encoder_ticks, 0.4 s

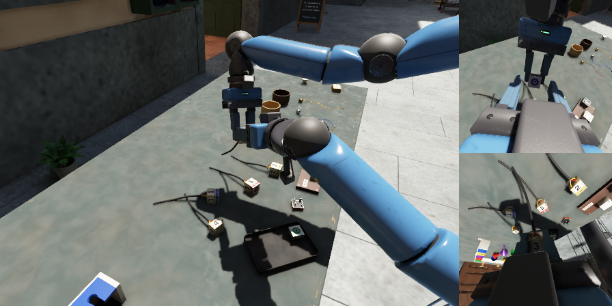R joints 5 59 35 22 -107 50, 683 -190 169, -20 37 -91, -78 -62 -8, 30. L joints -26 24 89 26 -54 -31, 648 -151 208, 58 -68 -45, -78 -62 -8, 56. Torso joints 674. Camera 508 401 550, 28 -77 -58, -94 -35 1
2106,2725,2441,2295,828,2612,30,1750,2320,3057,2339,1433,1690,56,674

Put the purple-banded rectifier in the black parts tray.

2105,2723,2445,2295,826,2613,16,1741,2342,2987,2347,1484,1669,16,674
